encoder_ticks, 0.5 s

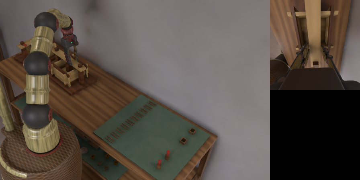R joints -38 32 24 66 -4 58 -45, 592 420 985, 3 -6 -100, 100 -7 3, 43. Torso joints 249. Base. Camera -433 -887 2161, 60 45 -66, 63 -77 5
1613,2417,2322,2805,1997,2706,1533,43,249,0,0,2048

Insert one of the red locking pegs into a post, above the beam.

1613,2418,2322,2804,1996,2707,1534,58,249,0,0,2048
